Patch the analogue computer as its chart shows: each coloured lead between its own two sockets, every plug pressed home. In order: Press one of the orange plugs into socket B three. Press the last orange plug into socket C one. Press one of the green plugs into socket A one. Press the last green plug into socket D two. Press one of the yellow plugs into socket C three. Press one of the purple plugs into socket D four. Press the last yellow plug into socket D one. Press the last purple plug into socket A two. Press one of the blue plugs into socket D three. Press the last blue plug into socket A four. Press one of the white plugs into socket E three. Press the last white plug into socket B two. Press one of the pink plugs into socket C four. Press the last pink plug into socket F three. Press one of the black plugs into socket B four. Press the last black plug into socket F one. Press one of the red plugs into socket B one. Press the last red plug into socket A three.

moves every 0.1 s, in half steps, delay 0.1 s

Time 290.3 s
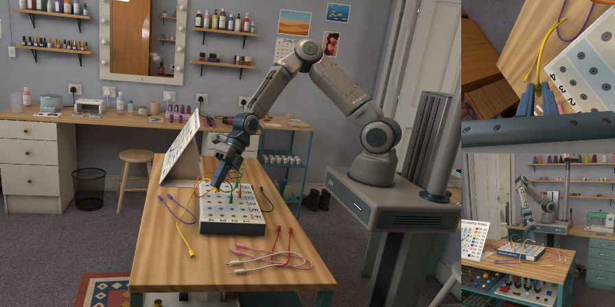C517 R498614524457581460540557572011e571500579

R498492596548496530500e545420360
R498498592552496525500e530448366
R498508587556494520500e516472377
R500522579559492514500e498496383
R499538566552492506500e483516392
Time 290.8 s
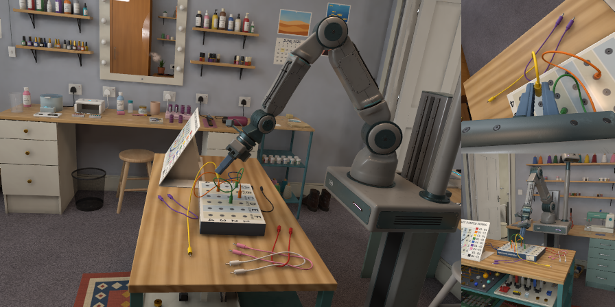C517 R500614549439579494523525594011e575491547

R500550547541494499500e473530411
R497544527526498496500
R497524511512500497500
hold
hold
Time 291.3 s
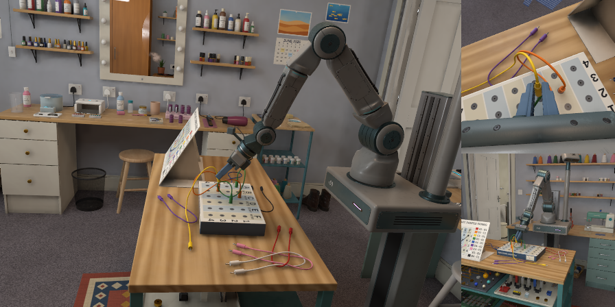C517 R501621558439578512519500598011e569497534

R497506499
hold
hold
R497506499
hold
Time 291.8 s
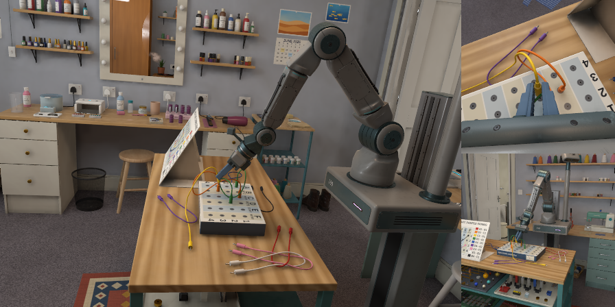C517 R501622558439579512520500598011e569497534

hold
hold
R496518500502500499504
R495534499
R495540499502500499500
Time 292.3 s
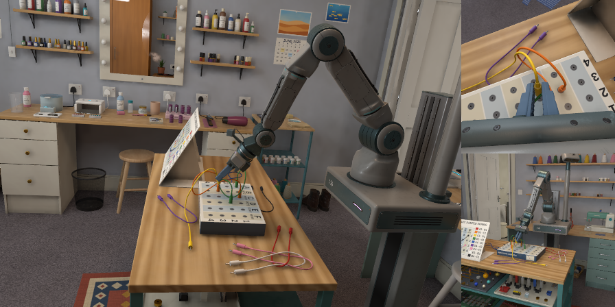C517 R500625558440579513519499598011e567500533

R497536499
R498528501
R497520499
R497516499
R497514499
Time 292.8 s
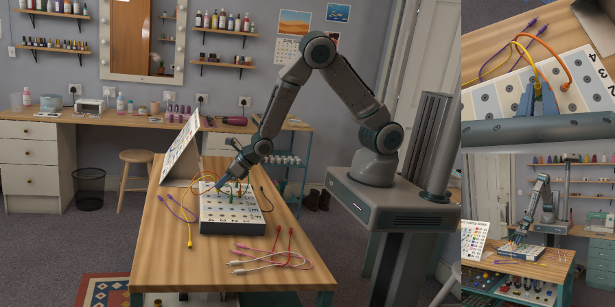C517 R500631558440579513519499598011e562504532

R498512501
R498512501
R498512501
hold
R502506499
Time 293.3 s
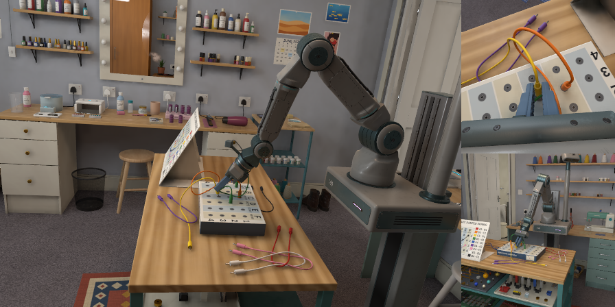C517 R500633558440579513519499598011e561506532

R508506498
R511506496
R512508497500500496500
R511508498497500488500
R508508498496500481500
